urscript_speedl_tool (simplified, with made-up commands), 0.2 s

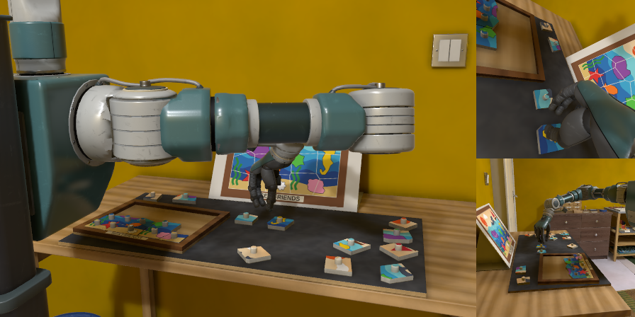R 56 364 1090, 1 100 -1, -51 2 86, 25, tips 15 27 124, 24 67 126, 6 67 126, -10 40 66, -22 39 60. Base. Camera 432, 0 23 97, 100 2 0

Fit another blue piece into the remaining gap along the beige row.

speedl(in_tool([-0.118, -0.055, 0.041, -0.02, 0.01, -0.60]), a=5)
rq_move(188)
set_thumb([0.000, 0.000, 0.000])
set_index([0.000, 0.000, 0.000])
set_middle([0.000, 0.000, 0.000])
set_ring([0.000, 0.000, 0.000])
set_little([0.000, 0.000, 0.000])
set_base([0.000, 0.000, 0.00])
